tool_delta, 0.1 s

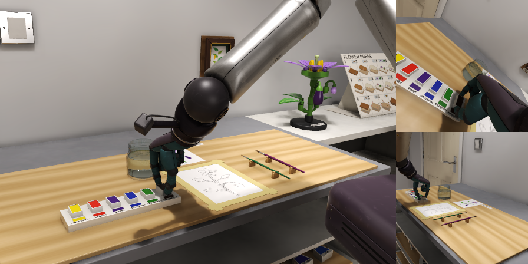R -59 319 680, -2 100 4, -55 -4 84, 14, tips 15 26 124, 15 67 125, 7 45 63, -10 42 56, -22 42 51. Base. Camera 359, 1 28 96, 100 -4 0

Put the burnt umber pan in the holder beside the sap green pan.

R500500500500500500486t500507499i501493499m500500500r500501500l500500500 B500500500
